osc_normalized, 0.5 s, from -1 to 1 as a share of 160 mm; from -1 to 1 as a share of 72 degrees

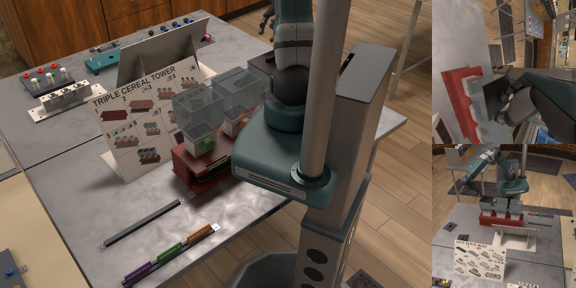R 296 -324 1180, 32 52 -79, -95 16 -28, 16, tips 15 25 124, 15 69 125, 7 43 74. Base. Camera -217 823 1811, 40 -63 -66, -86 -51 -4

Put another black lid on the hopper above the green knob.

[0.308, -0.424, -0.308, -0.154, -0.260, 0.323, 0.66, 0.000, 0.000, 0.000, 0.000, 0.000, 0.000, 0.000, 0.000, 0.000, 0.000, 0.000, 0.000]
